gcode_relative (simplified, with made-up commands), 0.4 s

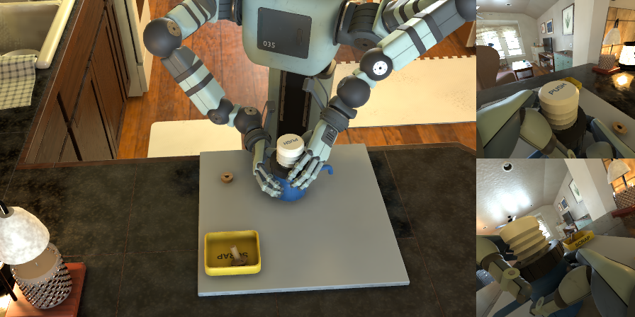R 497 174 967, 22 96 -16, 98 -22 2, 73, tips 12 -4 105, 17 83 105, 3 81 106, -11 81 104. L 496 174 1011, 23 -66 -72, -94 -33 1, 81, tips 8 22 98, 19 -95 102, 4 -99 104, -12 -102 97. Base. Camera 1273 394 1799, -66 -29 -69, -38 93 -3

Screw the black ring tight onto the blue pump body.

T1 G91 G1 X0.6 Y0.6 Z-0.5 A0.0 B0.0 C0.0 S58.1
T2 G91 G1 X0.1 Y1.1 Z-0.4 A0.0 B-0.1 C26.4 S80.6
